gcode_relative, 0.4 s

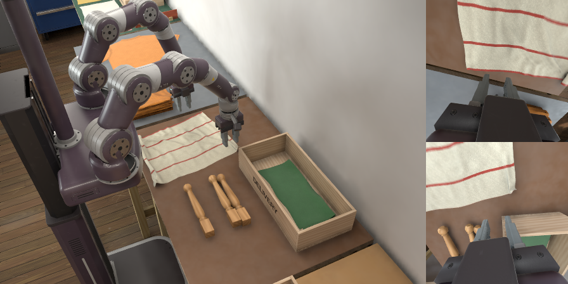R 490 -7 913, 0 -1 -100, 99 12 0, 36. L 407 314 889, -1 0 -100, -99 -12 1, 35. Base. Camera 67 -1070 1923, 24 71 -66, 93 -37 -6

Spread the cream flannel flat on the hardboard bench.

T1 G91 G1 X38.6 Y58.5 Z-20.2 A0.0 B0.1 C2.9 S35.5
T2 G91 G1 X64.4 Y6.8 Z-2.1 A-0.1 B0.0 C2.6 S34.5
